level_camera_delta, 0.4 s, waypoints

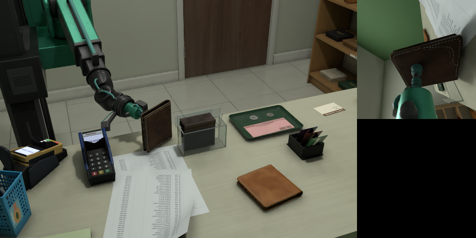R -96 601 965, 76 5 -65, -1 100 6, 0. Camera 696, -2 53 85, 100 3 0

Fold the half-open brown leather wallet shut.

R492498515499524500500
